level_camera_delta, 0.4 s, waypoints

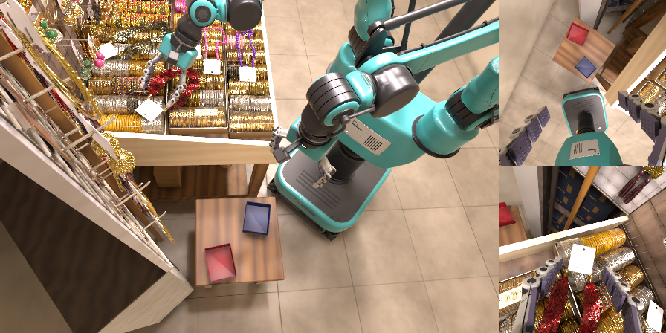R -188 699 545, -48 79 -38, -83 -27 48, 74. L 173 631 301, 0 100 0, -76 0 65, 116. Camera 1617, 9 90 42, 99 -10 0

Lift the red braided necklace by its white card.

R482547496500500501500 L500500500500500500500
